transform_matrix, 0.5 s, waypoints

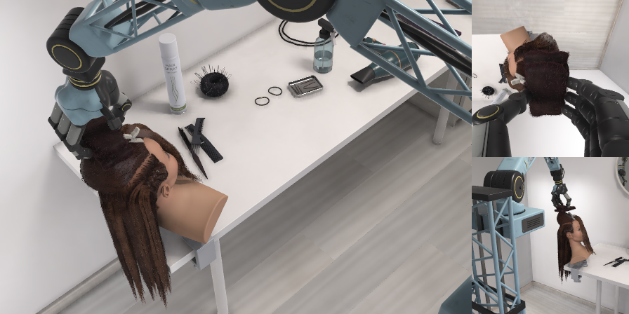R 925 312 1220, 25 -1 -97, 7 100 1, 61, tips 0 -46 176, 30 35 178, 0 38 178, -30 34 177. Camera 25 647 2094, 54 -42 -73, -66 -75 -6
matrix: -0.966 0.067 0.249 0.925 0.066 0.998 -0.012 0.312 -0.249 0.005 -0.968 1.220; gripper: 0.061; thumb: 0.000 -0.046 0.176; index: 0.030 0.035 0.178; middle: 0.000 0.038 0.178; ring: -0.030 0.034 0.177

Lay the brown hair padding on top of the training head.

matrix: -0.965 0.066 0.252 0.926 0.067 0.998 -0.005 0.316 -0.252 0.012 -0.968 1.204; gripper: 0.046; thumb: 0.000 -0.044 0.175; index: 0.030 0.034 0.177; middle: 0.000 0.035 0.178
